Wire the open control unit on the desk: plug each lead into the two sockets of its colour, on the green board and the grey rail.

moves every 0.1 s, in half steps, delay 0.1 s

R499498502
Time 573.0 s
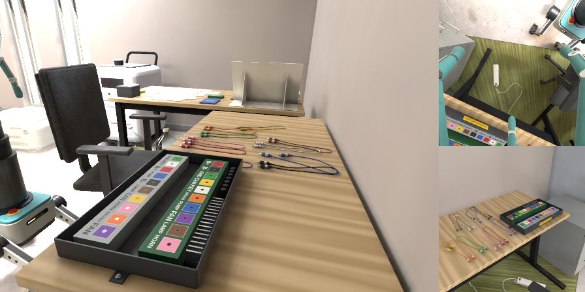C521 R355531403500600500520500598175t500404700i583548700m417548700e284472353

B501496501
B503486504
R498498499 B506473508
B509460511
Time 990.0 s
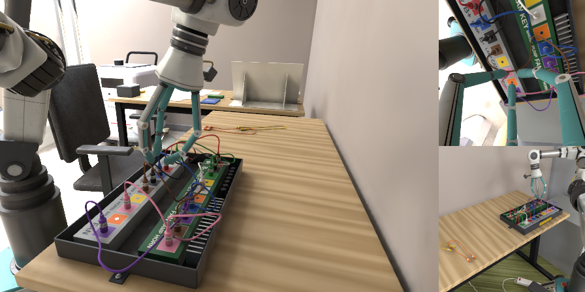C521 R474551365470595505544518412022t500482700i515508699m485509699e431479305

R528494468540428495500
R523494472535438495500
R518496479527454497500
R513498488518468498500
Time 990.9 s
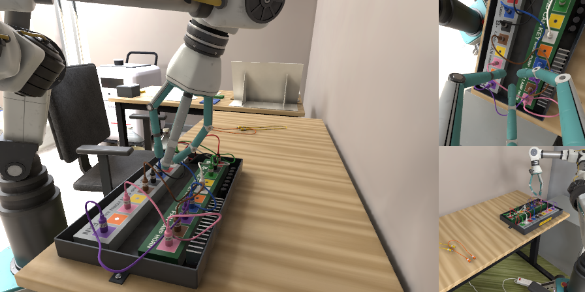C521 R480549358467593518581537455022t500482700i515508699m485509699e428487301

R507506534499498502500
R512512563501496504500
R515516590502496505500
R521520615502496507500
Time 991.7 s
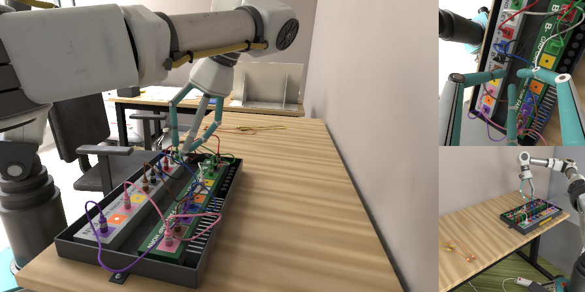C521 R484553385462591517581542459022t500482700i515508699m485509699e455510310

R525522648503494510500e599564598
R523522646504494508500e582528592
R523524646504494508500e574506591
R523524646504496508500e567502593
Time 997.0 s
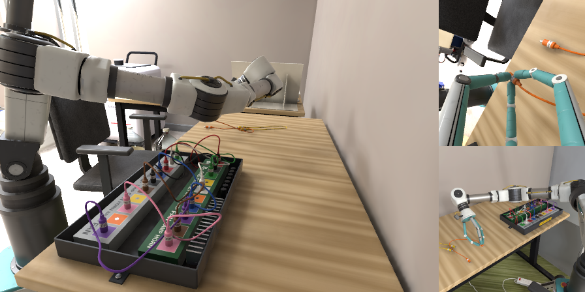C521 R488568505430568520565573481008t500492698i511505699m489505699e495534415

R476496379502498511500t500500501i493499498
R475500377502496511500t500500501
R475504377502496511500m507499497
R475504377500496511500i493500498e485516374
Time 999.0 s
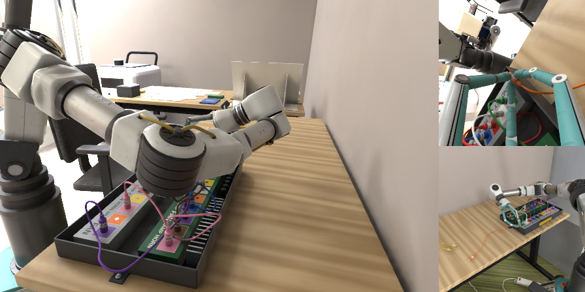C521 R473573435418553520551585487009t500492698i511505699m489505699e484545349

Ri500503500m500503500
Rt500499500
Ri500500499
Rt500502499i496497500m504498500
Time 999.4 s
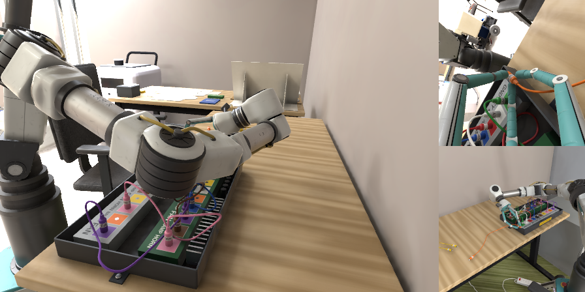C521 R473575435418553520551585487014t500486700i512507699m488507699e484545349

Rt500501499i497497500
Rt500501500i501500500m504498500
Rt500505499i496498498m505497498
Rt500508498i492496497m507496497
Rt500506498i494497498m505497497
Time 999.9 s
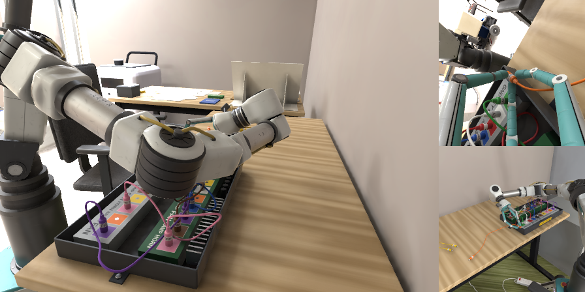C521 R473575435418553520551585487012t500487700i512506699m490506700e484545349

hold
Rm505497498
hold
hold
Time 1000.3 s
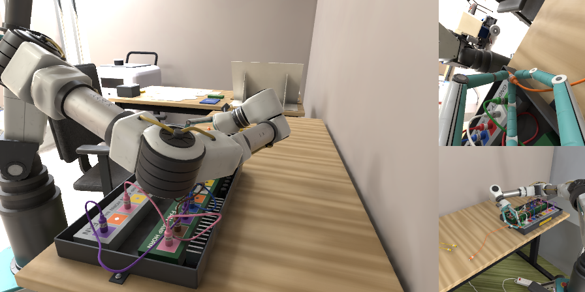C521 R473575435418553520551585487011t500488699i511506699m490506699e484545349

R501494503t500509497i490494496m510494496
R503482503t500513495i484491493m516491493
R511456506499500496500t500515495i482490492m518490492
R520432509500500489500e513462498
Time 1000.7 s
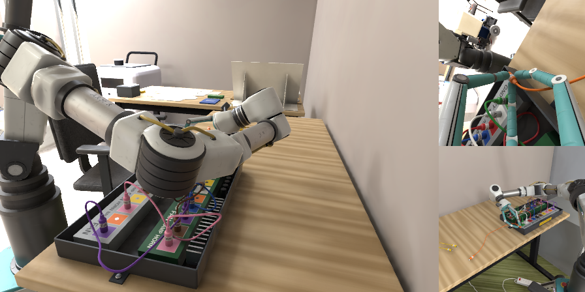C521 R473574435418553520551585487009t500489699i510505699m491506699e484545349

R536402517497502478500m518489492e525442507
R552382522497502467500i482490493e533414514
R566368529496502458500t500513495i482489492m519488491e539400528
R575362533496504452500t500514495i481489492e539392541
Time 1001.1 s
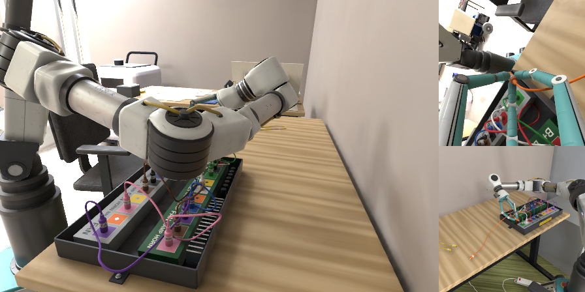C521 R480558438425563520561578485008t500490698i510506699m491506699e489536351

R581360535494504449500m520488491e532382543
R584362533495504447500e522358535
R588372527495504447500t500515494i480488491e505344521
R595384518497504448500t500516494i479488490m522487490e490342509
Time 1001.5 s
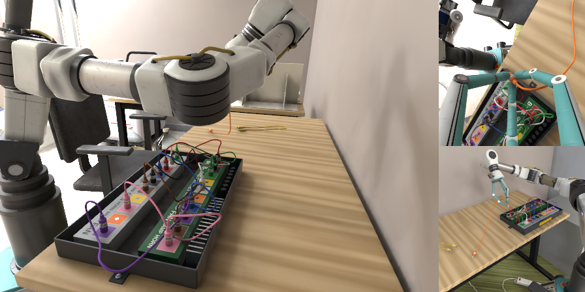C521 R496534443448583519581555482008t500490698i509505699m491506699e495514361

R608400506498504451500e478350503
R620416495497504453500e470368500
R627426487497506453500e472396501
R629434482496506452500
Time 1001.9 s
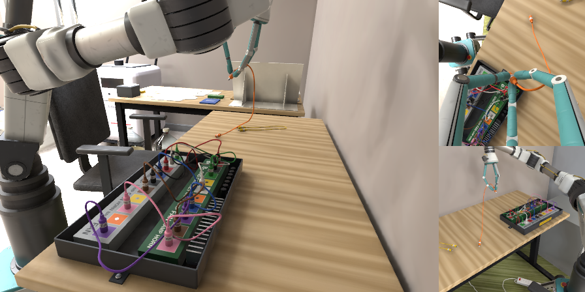C521 R516516444476595518594528479008t500491698i509505699m491506699e493487365

R631438482496504452500
R630440480497504454500
R614446472498502457500
R593456458496502463500
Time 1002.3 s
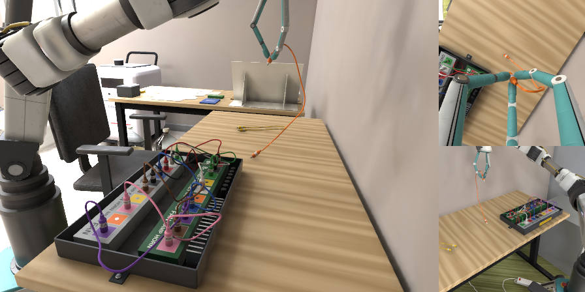C521 R542504440504599516597500476008t500491698i509505699m491506699e490475369

R560472438497502471500
R527488416498502480500
R494500396
R473506383
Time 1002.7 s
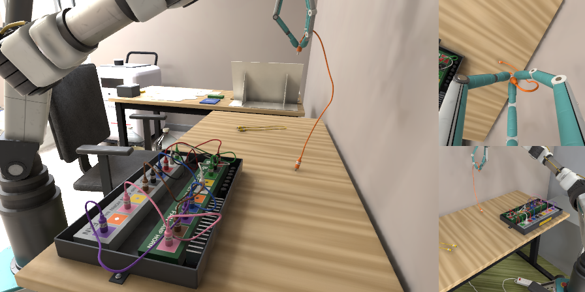C521 R555497429523596515595482475008t500491698i509505699m491506699e488473363

R464510379
R460512378
R460512378e448536395
R460512378
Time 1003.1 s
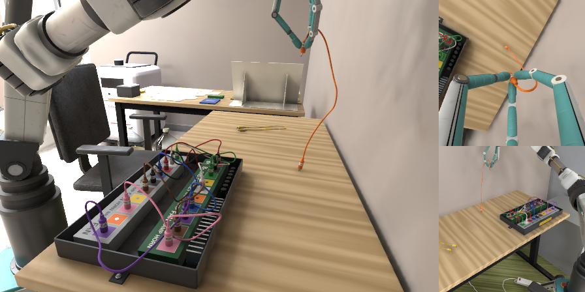C521 R550498407525596515594479474008t500491698i509505699m491506699e482479344

R460512378
R460514378
R457520386497500501500
R453526399496498501500
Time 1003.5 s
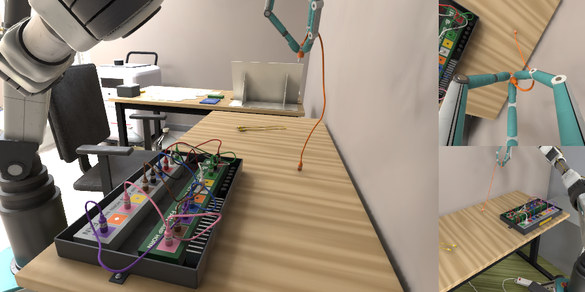C521 R542500384525596515594479474008t500491698i509505699m491506699e472486329

R442544425494494500500
R429564450492492499500
R414586480489488500500
R404602502487486500500
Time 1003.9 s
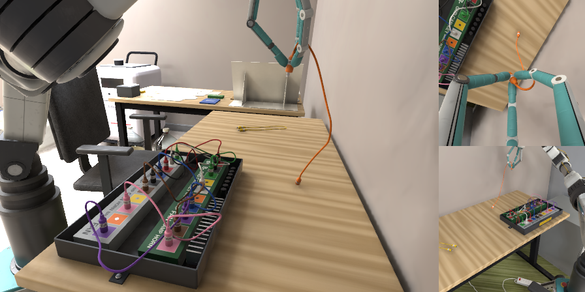C521 R532507368525596513595478478008t500491698i509505699m491506699e463496317

R399612516485484501500
R398614519485484499500
R398614519485484499500e426570457
R402614519488484498500e421574464
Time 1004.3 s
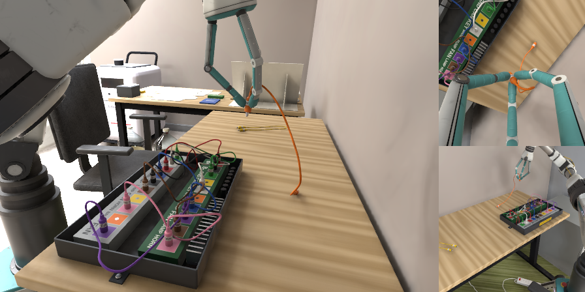C521 R514526368526596507596475489008t500491698i509505699m491506699e452508308

R413614518489486494500e419574465
R426612519491490488500e410570466
R442610516493492485500e401558468
R459604513495496485500
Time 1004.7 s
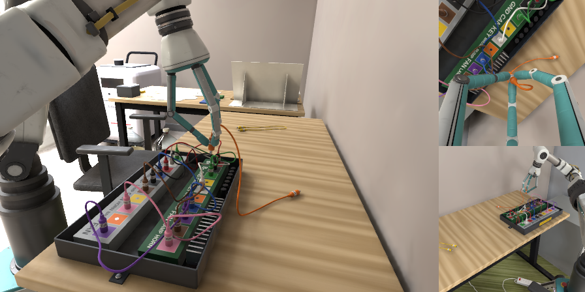C521 R497546371530595502595470499008t500491698i509505699m491506699e440519302

R476588509497498490500
R487572506498498493500
R495550502
R499534502
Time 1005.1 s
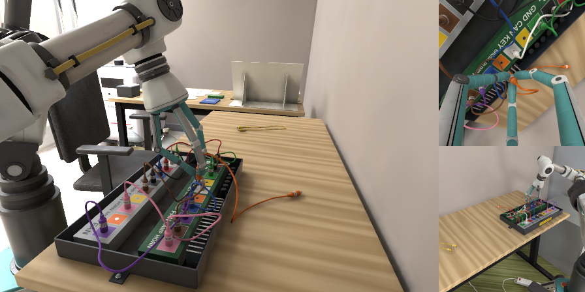C521 R492563372538593500593462502008t500491698i509505699m491506699e428525299

hold
hold
hold
Ri478488490m522486489
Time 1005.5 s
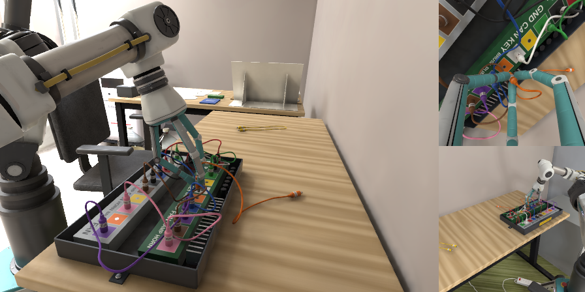C521 R492567372538592500592462502008t500491698i509505699m491506699e425525298

hold
R501504503502500501500
R502510501508498503500
R505514498513496505500e448536499
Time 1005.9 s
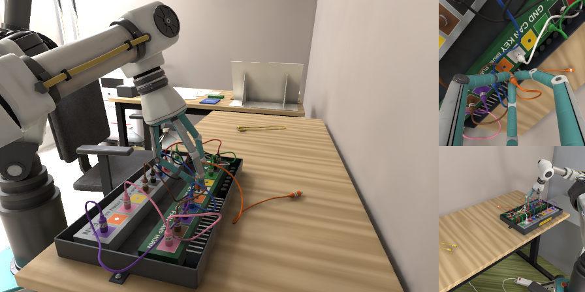C521 R492567372538592501592462502008t500491698i509506699m491506699e425525298

R506518496517494506500
R508518494515494505500
R505518498511494504500
R503516499
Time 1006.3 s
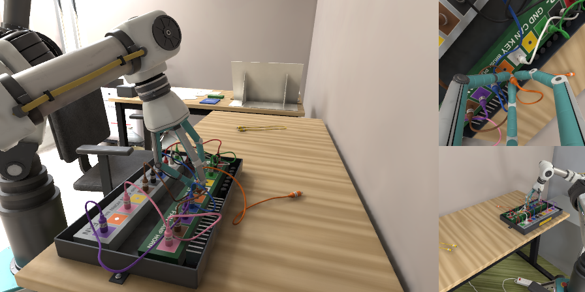C521 R492569371535593510594465502008t500491698i509506699m491506699e419530298

R498512499
R496506494
R494504492
R493504491
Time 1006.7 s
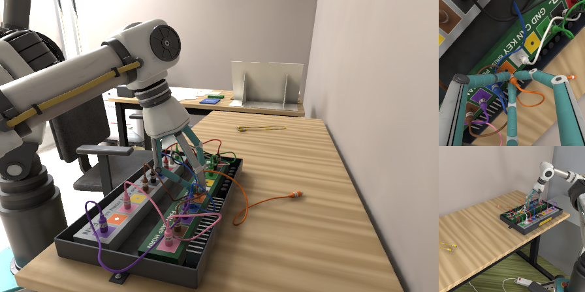C521 R492571371534593513594465502008t500491698i509506698m491506699e415532298

R493504491
R493502491
R496498494
R499490504
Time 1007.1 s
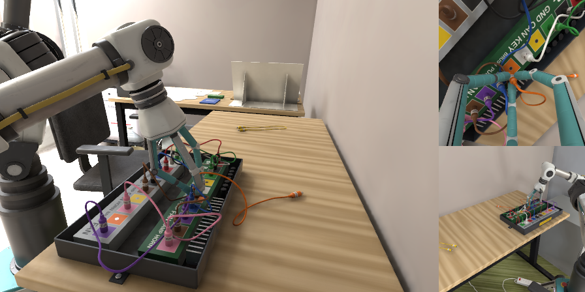C521 R491571369534593513594465502008t500491698i509506698m491506699e412533297

R504486518
R507486530e517500500
R506490525
hold
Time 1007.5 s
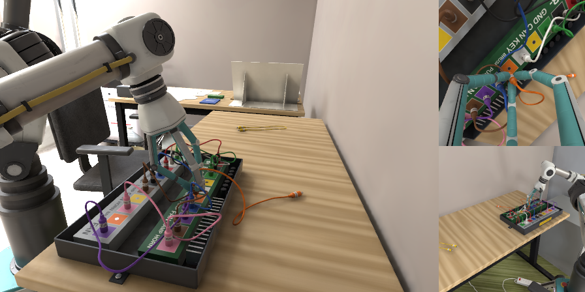C521 R491569370534593513594465502008t500491698i509506698m491505699e415531297

hold
hold
hold
hold
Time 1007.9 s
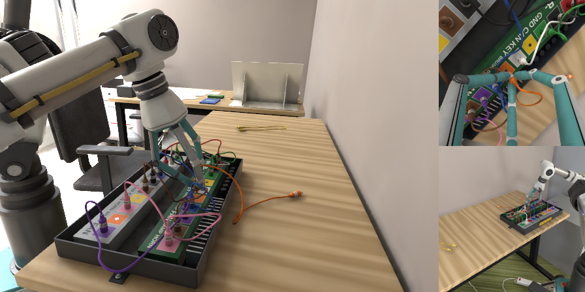C521 R491568372534593513594465502008t500491698i509506698m491505699e417531298

R509510505496502501500
R514516507491504501500
R514518507
R509516505495502502500
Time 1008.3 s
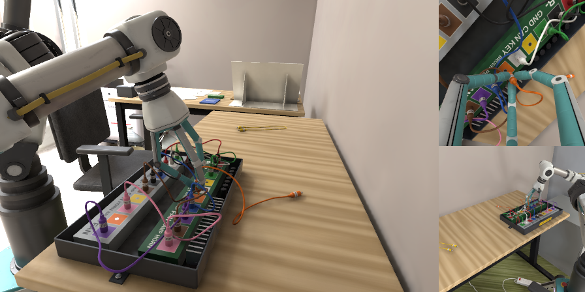C521 R492569372534593511594466502008t500491698i509506698m491505699e419529298

R501510496
R497506490
R495502485
R495502483
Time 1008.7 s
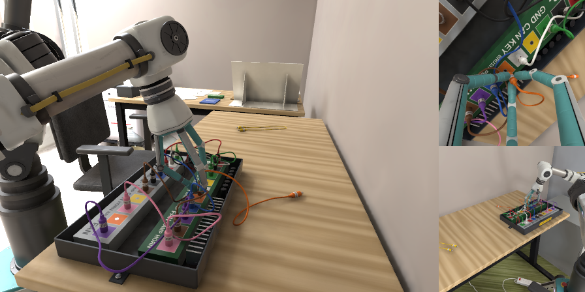C521 R493571371533594508594467502008t500491698i509506698m491506699e420528298

R497502484
R496502486
R498496493
R501490504e485516499
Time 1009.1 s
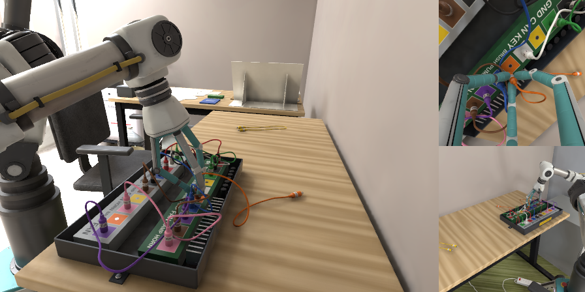C521 R492571368533594508594467502008t500491698i509506698m491506699e416530297

R501484522
R499486534
R498490531
hold
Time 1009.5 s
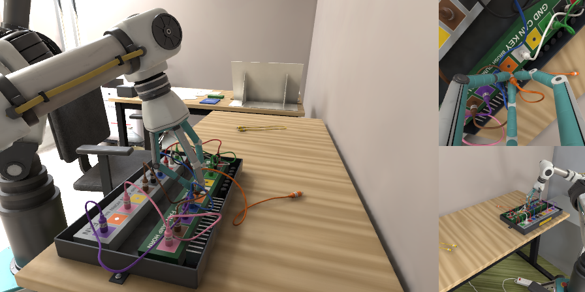C521 R491568370533594508594467502008t500491698i509506698m491505699e419529298

hold
R501502503
hold
hold
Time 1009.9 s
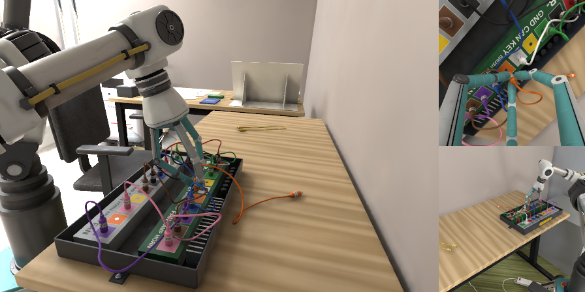C521 R491568372533594508594467502008t500491698i509506698m491505699e421528298

R501504496
R503506491499500502500
R503510491
R501514496
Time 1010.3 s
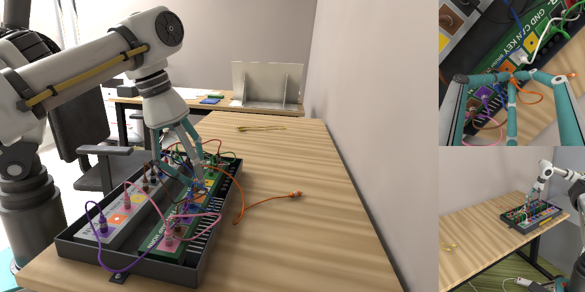C521 R491568371533594508594467502008t500491698i509506698m491505699e420528298

R500514506
R500508513
R502504513
R502504511
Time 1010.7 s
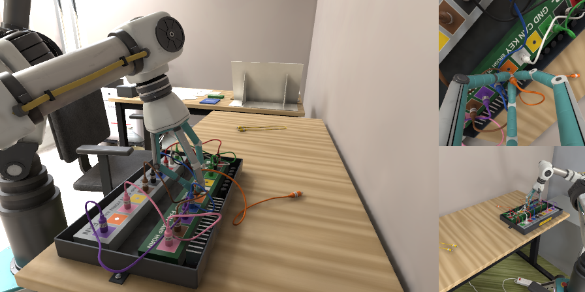C521 R491570371532594508595467502008t500491698i509506698m491505699e420528298

R502508507
R501512504
R503512503
R504510501
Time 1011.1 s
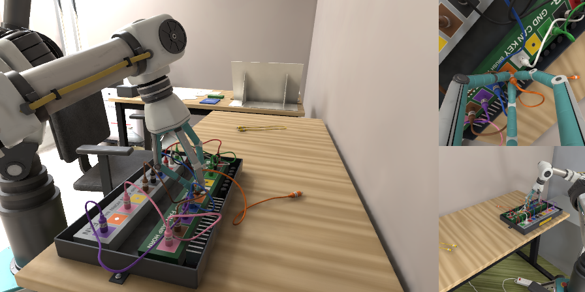C521 R491571372532594508595467502008t500491698i509506698m491505699e421528298

R504508506e480516497
R502506507
R497506508
R494506504
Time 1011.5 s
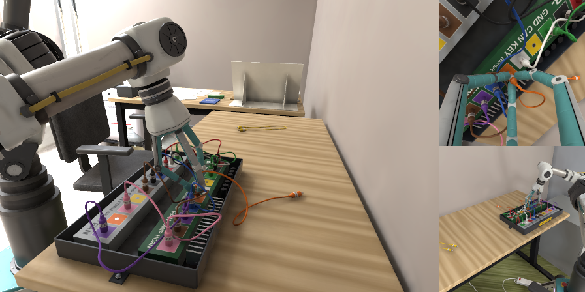C521 R492572372532594508594467502008t500491698i509506698m491506699e421528298

R496506499
R499506496
R505508498
R508508501
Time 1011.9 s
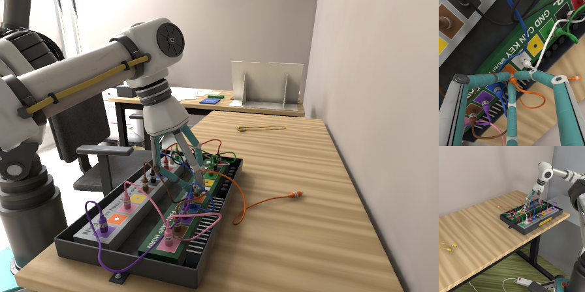C521 R491572372533594508594467502007t500491698i509506698m491506699e420529298

R505508504
R501510504
hold
hold
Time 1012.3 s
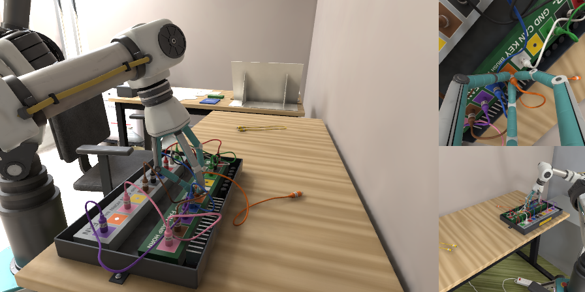C521 R491572372533594508594467502008t500491698i509506698m491506699e420528298

hold
R499508502
R499510502
R502510501
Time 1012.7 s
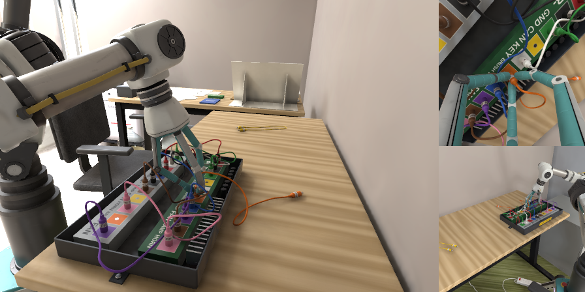C521 R491572372533594508594467502008t500491698i509506698m491506699e420528298

R504512501
R503512503
Ri480487491m522487490
R501506504t500509497i486491494m515490493
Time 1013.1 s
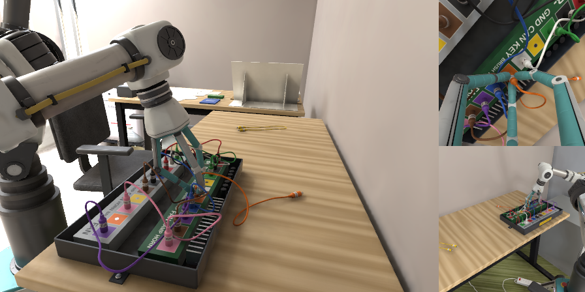C521 R491573372533594508594467502008t500491698i509506698m491506699e419528298

R501500503t500499500i498497499m503497498
Rt500492501i506502501m495502500
R503498503499500502500t500491501i507503501m494503500
R505494504499500510500t500493501i507504501m494504501
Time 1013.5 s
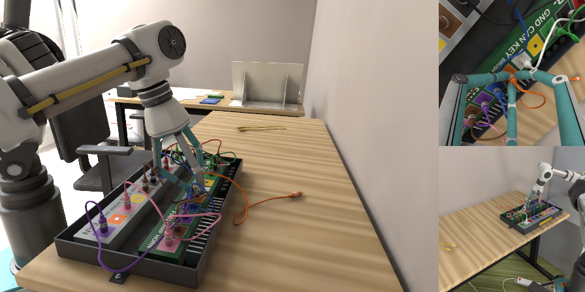C521 R491573372532594508595467502012t500488698i511506699m489506699e420528298

R507488505495500520500t500498501m497502501e535486504
R511482506491500533500i501501500e572468512
R513478505490502541500t500501500i499500500
R513478506490502541500m501499500
